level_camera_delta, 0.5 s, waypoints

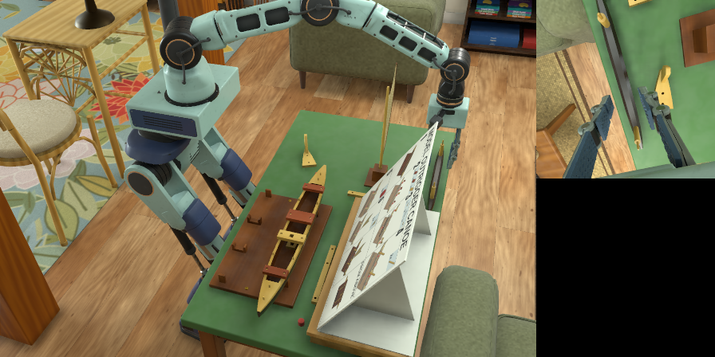R 412 935 1175, 1 100 -1, -94 1 34, 44. Base. Camera 1001, -4 64 77, 100 6 0

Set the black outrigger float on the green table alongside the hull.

R499539501500500501500 B500500500
